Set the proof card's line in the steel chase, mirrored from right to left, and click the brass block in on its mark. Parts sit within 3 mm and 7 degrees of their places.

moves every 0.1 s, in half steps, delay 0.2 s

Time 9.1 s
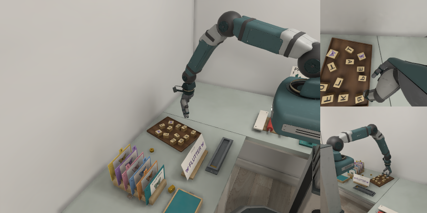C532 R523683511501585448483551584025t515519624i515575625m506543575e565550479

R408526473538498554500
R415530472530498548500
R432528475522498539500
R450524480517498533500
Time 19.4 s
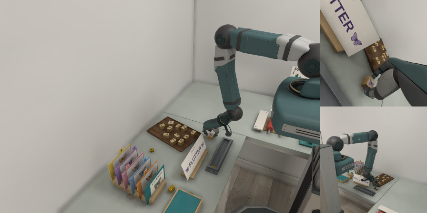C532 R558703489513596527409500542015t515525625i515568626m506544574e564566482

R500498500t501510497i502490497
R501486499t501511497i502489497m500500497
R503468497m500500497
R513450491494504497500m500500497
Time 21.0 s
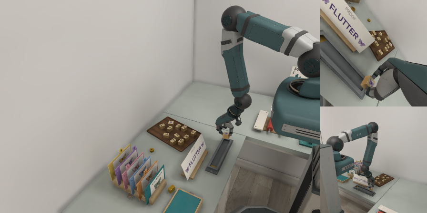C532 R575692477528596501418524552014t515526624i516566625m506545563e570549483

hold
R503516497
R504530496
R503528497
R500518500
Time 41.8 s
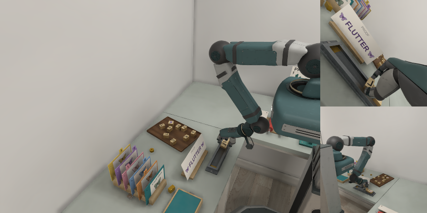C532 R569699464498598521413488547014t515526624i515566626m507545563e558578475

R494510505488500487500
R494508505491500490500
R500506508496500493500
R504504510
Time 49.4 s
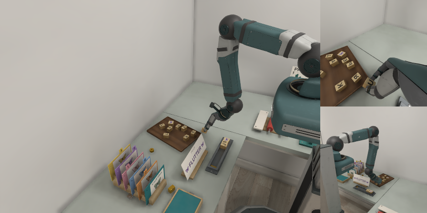C532 R555695491437577486528539588007t515531624i515561625m506545563e570560486

R520532501496512501500
R510522502
R500512503
R491510502500498500500
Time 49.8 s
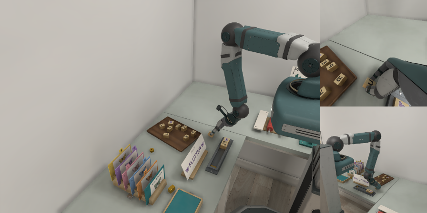C532 R561702491434574490537544582007t515531624i515561625m506545563e573567489

R489506502
hold
hold
R500502500
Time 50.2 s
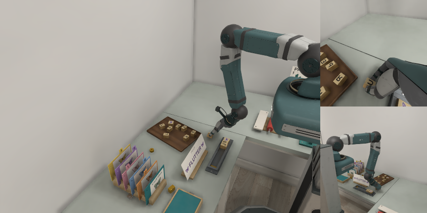C532 R559703491434574490537544582007t515531624i516561625m506545563e572568489

hold
Rt501505499i501495499
R500500500t499500500i500501500
R500498500t500498500i500502500
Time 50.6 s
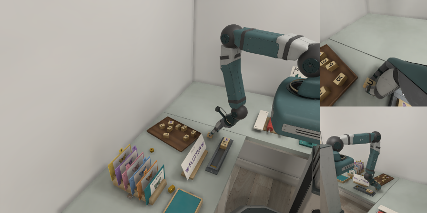C532 R559703491434574490537544582007t516530624i516561625m506545563e572568489

R500496500t500496500i500504500
R500494500t500490500i500511500m500500502
R500494500i500512500m500497504
R500490500i500508500m500498508
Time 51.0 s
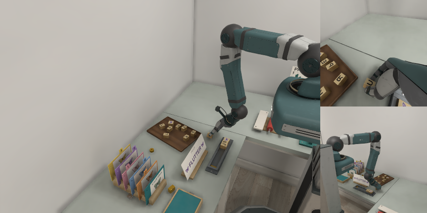C532 R559703491434574490537544582015t515525624i516566625m506545563e572567489

R500486500m500499507
R499472499504490496500m500501506
R497454500512474489500m500501504
R494450500521454481500
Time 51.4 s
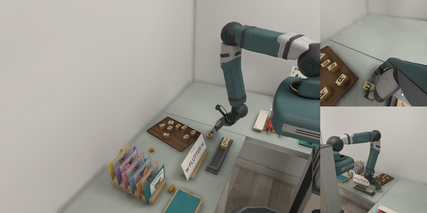C532 R559699491435575489535542584024t515519624i516574625m506543572e572564488

R492462500528436472500
R489476497533426468500
R488486495536422465500
R486492494537422466500
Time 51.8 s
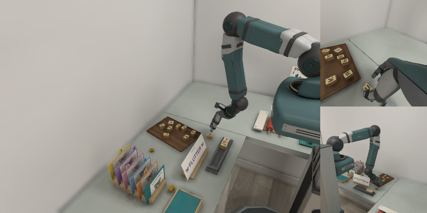C532 R559692491453586482508524597025t515519624i516574625m506543574e573556487

R488494492537424466500
R489496491537424466500
R491498490539424465500
R491502487538426468500
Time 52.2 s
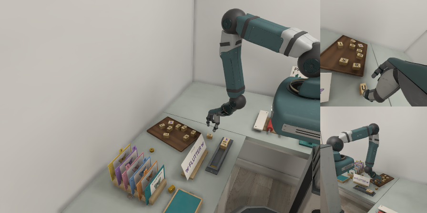C532 R558690490489599492450501587025t515519624i516574625m506543574e570552484

R492504488537432469500
R495504488533442473500
R495504491525456480500
R496506493516470485500
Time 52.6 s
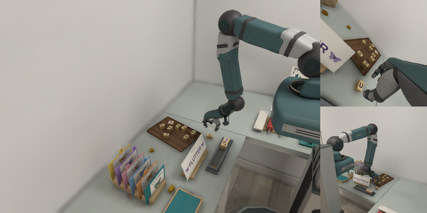C532 R557691489508598516417497556025t515519624i516574625m506543574e567553481

R499508496509482492500
R500506497504492496500
hold
hold
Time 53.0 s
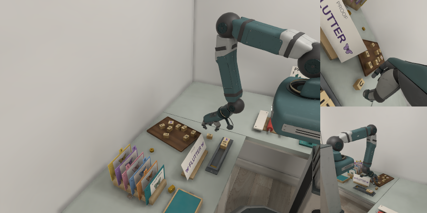C532 R557692488512595529408500538025t515519624i516574625m506543574e564555480

hold
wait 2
R498514504497506503500
R498528507494510503500
R498536507494508503500
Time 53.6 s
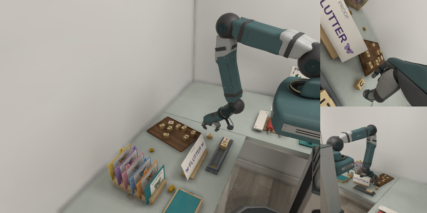C532 R557693488512595528408500540025t515519624i516574625m506543574e564556480

R498538504497506503500
R500534500
R500526500
R499518501500500500500
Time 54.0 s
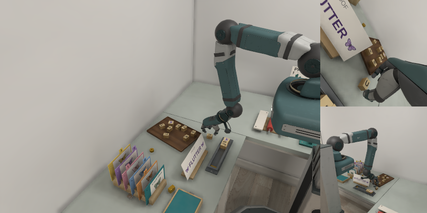C532 R557701489512596525410500544025t515519624i516574625m506543574e564563481

R500512500
hold
hold
hold
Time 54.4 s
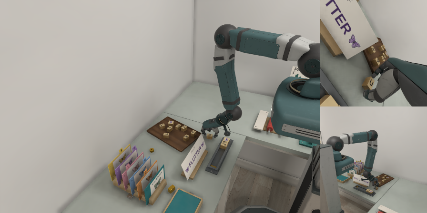C532 R557704489512596525410500544025t515519624i516574625m506543574e564566481

Rt500510500i500490500
Rt500504500i500497500
Rt500503500i500497500
Rt500504500i500495500
Rt500504500i500495500
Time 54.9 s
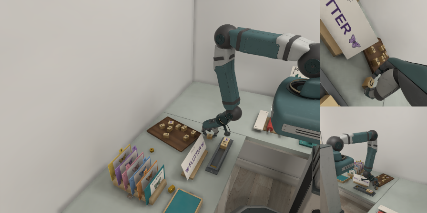C532 R556703489512596525410500544017t515524624i516570625m506543574e564566481

Rt500501500i500498500
Rt500503499i500496499
Rt500507498i500492498m500500497
Rt500511497i501490497
Rm500500497
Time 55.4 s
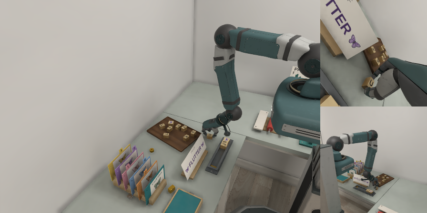C532 R556703489512596525410500544015t515525625i515567626m506543574e564566481

R500494500t501511498i502489498m500500497
R501480499m500500497
R502464490500500503500i501489497m500500497
R507450475500502506500
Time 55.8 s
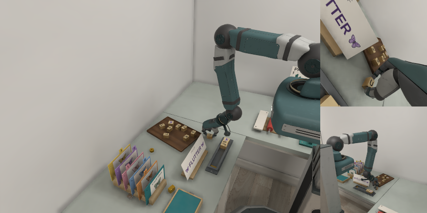C532 R556703489512596525410500544013t515527624i515567625m507544570e564565481

R517448453501504513500m500500497
R528460426500506521500
R536478411499508525500m500500497
R540490410497506527500
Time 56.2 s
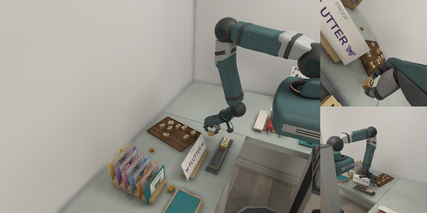C532 R558694484507597525411495545014t515526624i515566625m507544567e563559479

R538500423497506524500
R533506441498504518500m500501498
R523508460498502513500
R511510479
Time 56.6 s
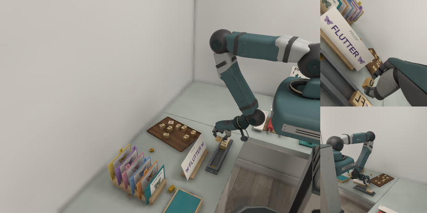C532 R565690466491597524415480549014t515526624i515566625m507544564e558571475

R505508493
R501504499
hold
hold
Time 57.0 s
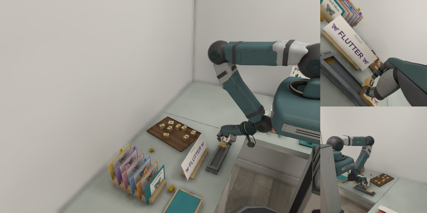C532 R568692461486596523417476550014t515526624i515566625m507545562e556580473

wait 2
R500516500
R501530501
R501528501
R500518500
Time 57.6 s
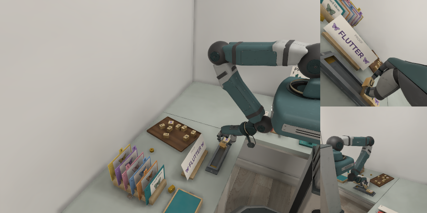C532 R568694461486596523417476550014t515526624i515566625m507545562e557583473

R501512499
R501508499499500499500
R503504500497500497500
R503502500495500494500
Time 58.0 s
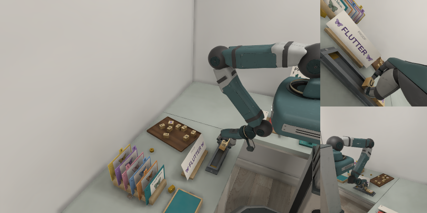C532 R568698461486596523417476550014t515526624i515566625m507545562e557586473

R500502500491500490500
R499502501488500484500
R497506503487500482500
R496508504488500484500t500510497
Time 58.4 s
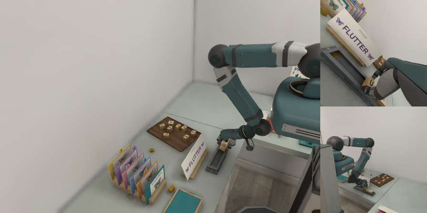C532 R568699461492598518416483552014t515527624i515567625m507545562e557580473

R496510504489500485500
R494508505489500488500
R498504507495500491500
R502500509
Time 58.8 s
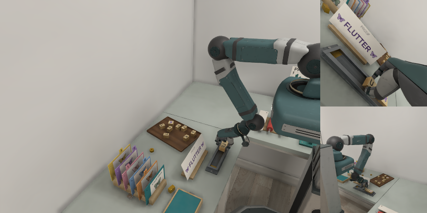C532 R568701461503599510415497552013t515528624i515567625m507545562e556573474

hold
hold
hold
R501498501501500501500t499505499i501494499
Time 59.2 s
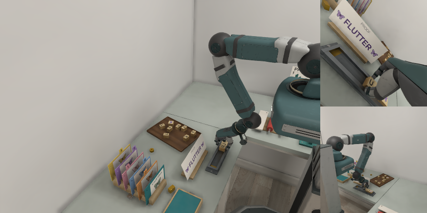C532 R568701462506599509415500552014t516527624i515567625m507545562e557572474

Rt499500500i500499500
R500498503t500498500i500502500
R500496503t500496500i500504500
R500488500t500493500i500507500m500499503
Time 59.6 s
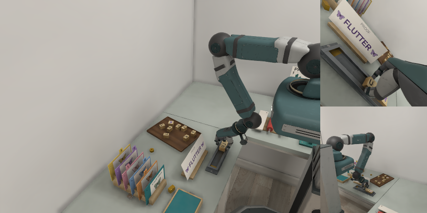C532 R568701462505599509415500552015t515526624i515568626m507545562e557572474

R500478500m500499507
R496450504500502503500i500503500m500498507
R487422512502504509500m500500506
R466408528515510532500m500500505
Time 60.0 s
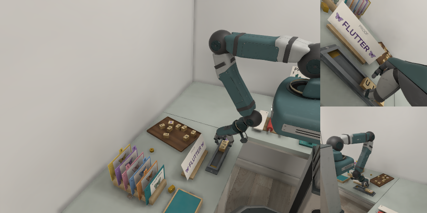C532 R568695463505599509415499553025t515519624i515575625m507543568e557566475

R442414547527516557500
R420446564525520569500
R405480577516520569500m500500501
R398504587502520552500
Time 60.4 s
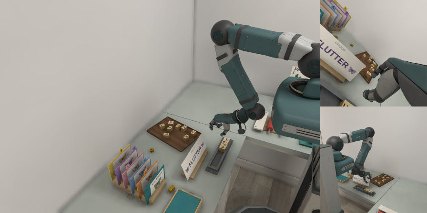C532 R555678472474593524427465559025t515519624i515575625m507543573e558563475

R395516590484518533500
R392522589469516517500
R391526591459516502500
R389530592450518489500
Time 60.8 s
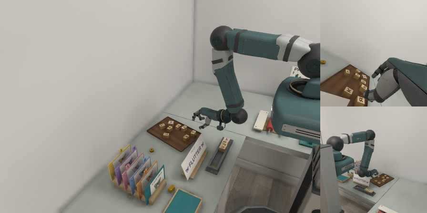C532 R532681491453586521447453571025t515519624i515575625m507543574e559564476

R392528592443520481500
R399524585450522483500
R411522578461520489500
R429520561475518496500
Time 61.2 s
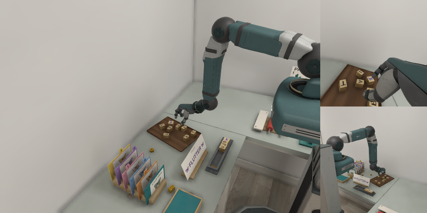C532 R512686506461592497455484588025t515519624i515575625m507543574e559557475

R450516546486514502500
R473512527494508505500
R489510515
hold
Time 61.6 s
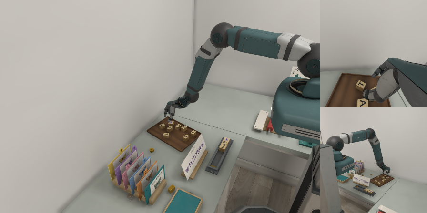C532 R497691518461591485466500594025t515519624i515575625m507543574e559564476

hold
R500500500
hold
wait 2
R488510495t500505500i500495500
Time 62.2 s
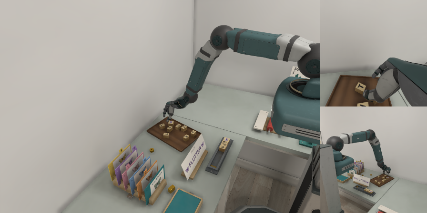C532 R497691518460591486466500594025t515519624i515575625m507543574e559565476

R475520490500496500500
R472532490500496500500
R478540490500496500500i501498500
R486538494i500499500
